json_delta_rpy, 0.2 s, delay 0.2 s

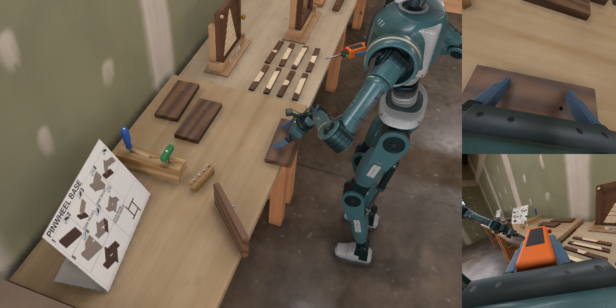R 221 -232 997, 70 71 1, 71 -70 0, 42. L 405 243 838, 67 2 -74, 3 -100 0, 110. Base. Camera 30 1702 2240, 27 -65 -71, -93 -36 -2

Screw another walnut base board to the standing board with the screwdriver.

{"right": {"grip": 0.29}, "left": {"position": {"x": -2.8, "y": -2.6, "z": 24.9}, "rotation": {"roll": 1.5, "pitch": -1.3, "yaw": -1.8}}}
